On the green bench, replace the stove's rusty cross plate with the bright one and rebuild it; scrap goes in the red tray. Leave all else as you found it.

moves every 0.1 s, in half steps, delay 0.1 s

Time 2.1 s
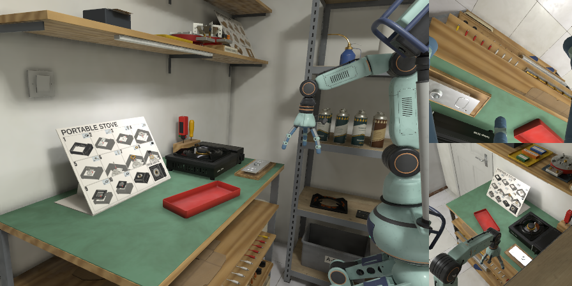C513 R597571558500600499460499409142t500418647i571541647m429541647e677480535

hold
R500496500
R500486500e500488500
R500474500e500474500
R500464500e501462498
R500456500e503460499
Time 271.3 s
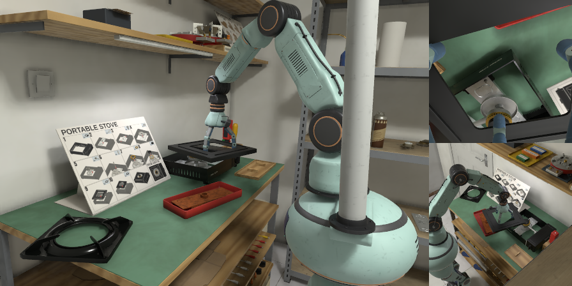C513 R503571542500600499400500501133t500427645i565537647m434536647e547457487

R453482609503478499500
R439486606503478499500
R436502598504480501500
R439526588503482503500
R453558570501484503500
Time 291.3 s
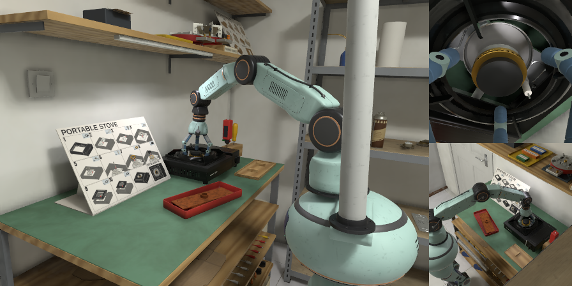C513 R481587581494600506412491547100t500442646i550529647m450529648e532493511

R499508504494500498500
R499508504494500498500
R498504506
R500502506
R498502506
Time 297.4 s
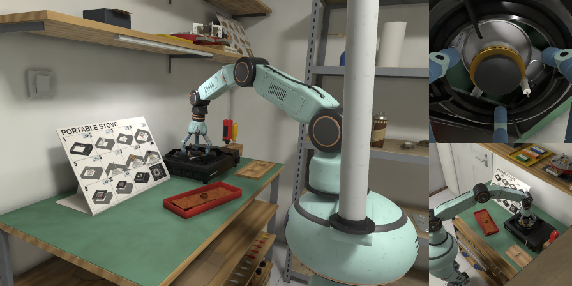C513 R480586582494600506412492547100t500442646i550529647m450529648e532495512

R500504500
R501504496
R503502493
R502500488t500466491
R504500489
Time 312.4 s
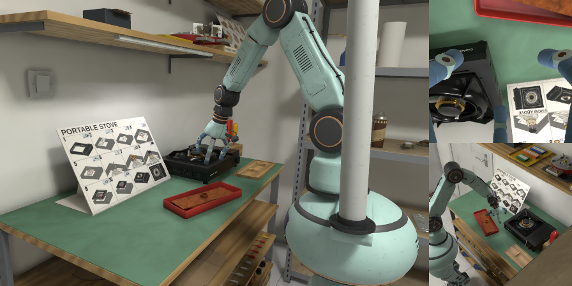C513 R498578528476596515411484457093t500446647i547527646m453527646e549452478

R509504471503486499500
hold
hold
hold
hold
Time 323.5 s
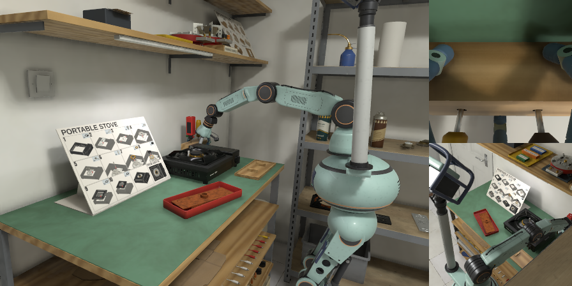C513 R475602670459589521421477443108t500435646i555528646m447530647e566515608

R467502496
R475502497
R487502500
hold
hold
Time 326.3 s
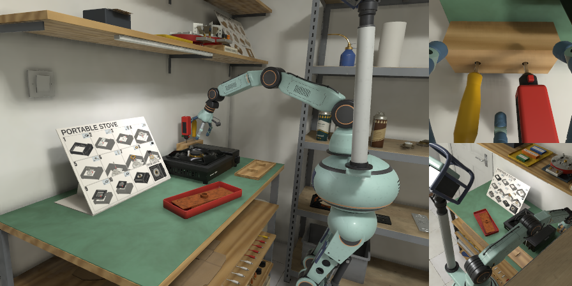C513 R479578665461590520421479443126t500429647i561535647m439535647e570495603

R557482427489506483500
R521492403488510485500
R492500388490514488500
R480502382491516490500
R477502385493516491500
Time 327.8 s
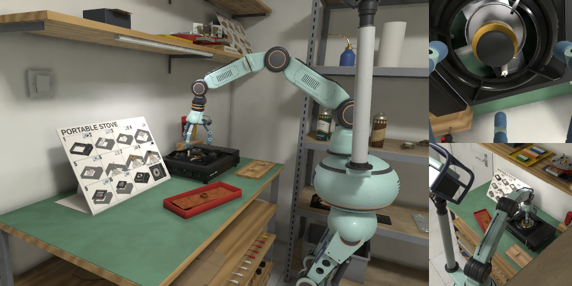C513 R476575576493600506402494483126t500429647i562535647m439535647e561483562

R477504385494516493500
R476506387494516493500
R477508389493514495500
R480516405495510496500
R485526426497506497500
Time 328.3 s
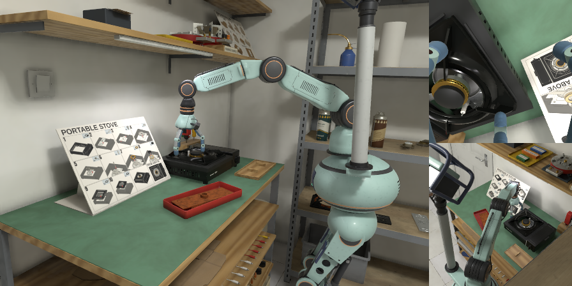C513 R470576548499600502400499496126t500429647i562535647m439535647e556492551

R491524454
R496510482
hold
hold
hold
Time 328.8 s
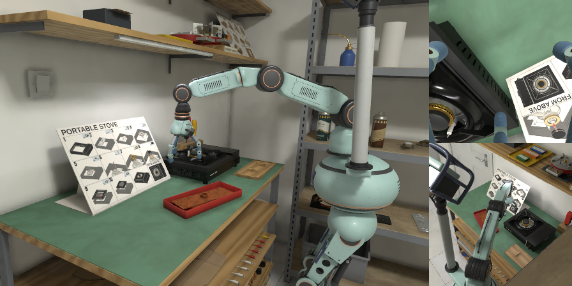C513 R468580537501600500400501499126t500429647i562535647m439535647e553500546

R500506500
R500530494
R500556489
R501568492500498500500
R501568496
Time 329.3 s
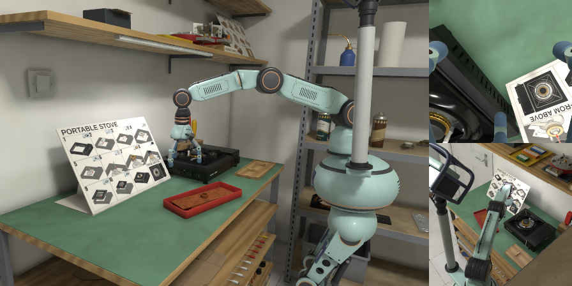C513 R468586536501600500400501499126t500429647i562535647m439535647e552502545

R500564500
R501562503
R505544510
R510524519
R514510525
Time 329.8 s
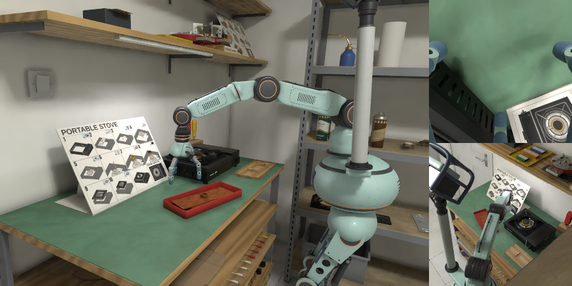C513 R469603537501600500400501498126t500429647i562535647m439535647e550510545

R516504527
R515502529
R518502537
R519502541m495497499
R519502541
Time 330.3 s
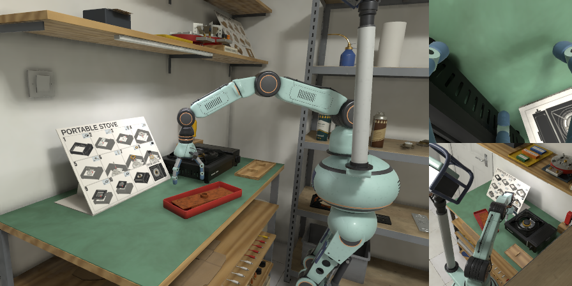C513 R472604542500600501400500498124t500430647i562535647m443539647e551504548

R518502539m493497498
R518502537498500499500t500499499m492497498
R518502539m491497498
R516502536m489497498
R512502526m489497498
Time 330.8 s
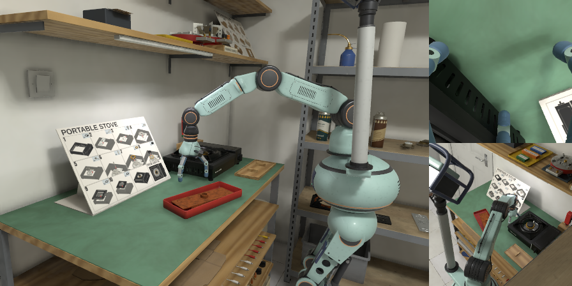C513 R477604551500600501400500497123t500430646i562535647m444538647e553498553

Rt500498500m488496498
Rt500497500m487496498
Rm487495498
Rm486495498
Rm486494497
R504500508m486494497
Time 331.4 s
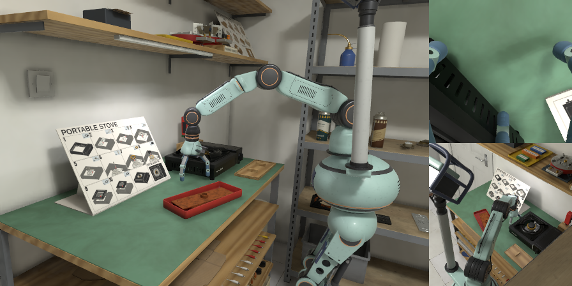C513 R478604552500600501400500496126t500428647i562535647m441538647e553498554

R500498496m486493497
R496490483
R499460480497504501500t500501500m489494497
R508430484m493496497
R513414488m496496498
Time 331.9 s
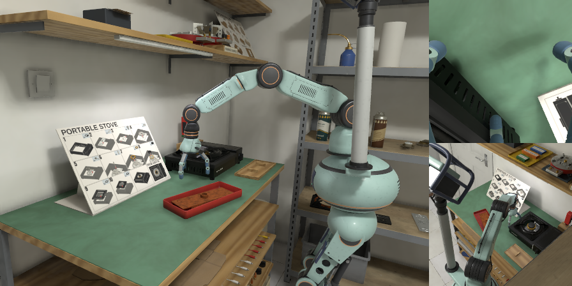C513 R477599549500600500400500496131t500428646i562535647m429531645e554497552

R517410489t500501500m499498499
R529412490m501499500
R545418489m508504502
R567430491m509505502
R584444493m508506502
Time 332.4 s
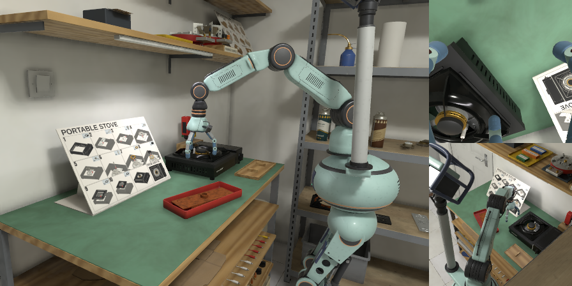C513 R486576546499600500400499497128t500429646i562535647m432531645e563479551

R593452492
R590454493
R577462494
R559470496
R533484497
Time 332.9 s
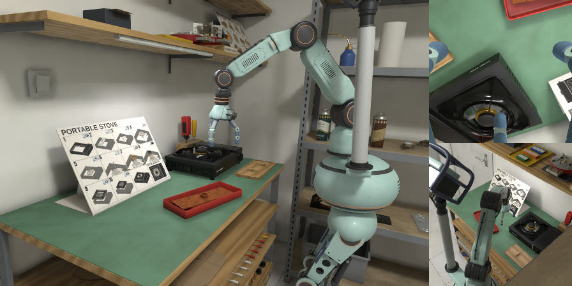C513 R509564544499600500400499497126t500429646i562535647m438536646e582458552

hold
hold
hold
hold
hold
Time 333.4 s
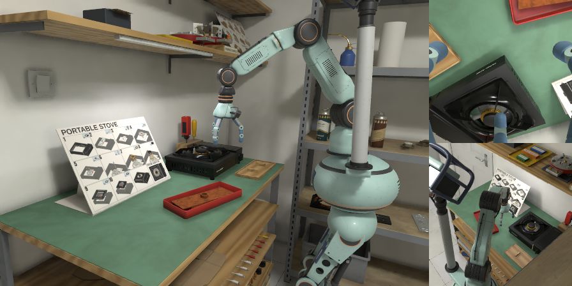C513 R511562544500600500400500497126t500429646i562535647m438536646e586455552

hold
hold
hold
hold
hold
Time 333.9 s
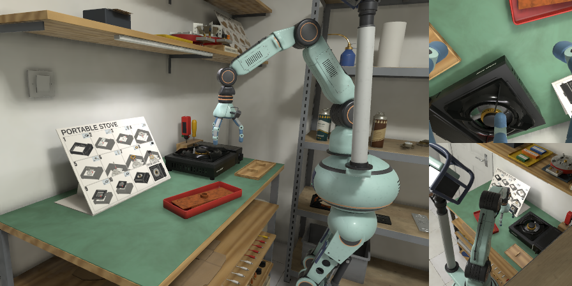C513 R511562544500600500400500497126t500429646i562535647m438536646e586455552

hold
hold
hold
hold
hold
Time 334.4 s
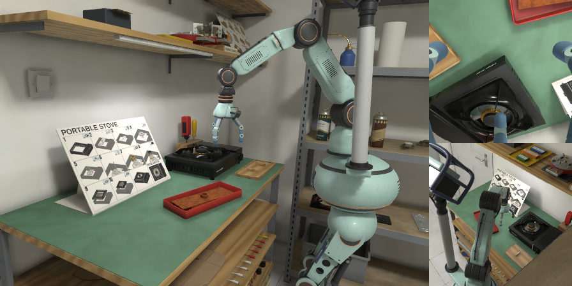C513 R511562544500600500400500497126t500429646i562535647m438536646e586455552

done
